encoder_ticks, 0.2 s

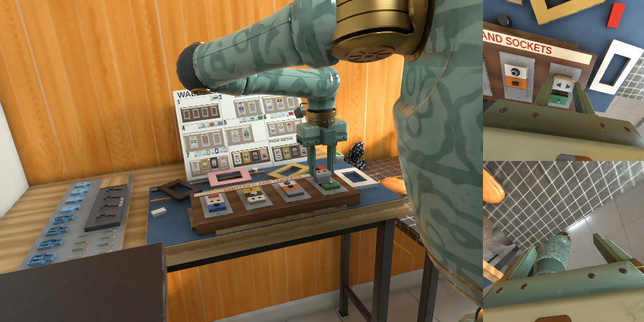R joints 74 47 -81 100 109 -105 85, 465 -242 113, 0 0 -100, 0 -100 0, 110. L joints 73 63 -91 124 98 -93 111, 355 269 83, 0 0 -100, 34 -94 0, 38. Torso joints 401. Base. Camera -437 348 408, 93 14 -34, 12 -99 -8
2892,2587,1127,3190,3284,855,3019,110,2873,2766,1008,3455,3161,985,3306,38,401,0,0,2048

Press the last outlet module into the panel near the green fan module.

2892,2585,1127,3187,3284,854,3017,110,2864,2761,1006,3447,3150,994,3301,27,401,0,0,2048
